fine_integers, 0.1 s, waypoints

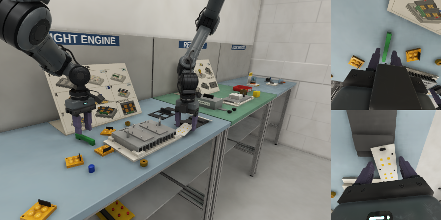R 152 -204 27, 1 -5 -100, -98 -20 0, 70. L 365 176 55, 0 0 -100, 17 -99 0, 33. Base. Camera -316 488 381, 62 -72 -32, -74 -67 5
15213,-20369,2661,24041,-19722,522,7000,36509,17615,5546,31254,2707,-35,3347,0,0,0

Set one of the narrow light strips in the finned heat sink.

15228,-20368,2457,24090,-19636,573,3000,36463,17699,5596,31323,2593,12,3347,20,-45,0
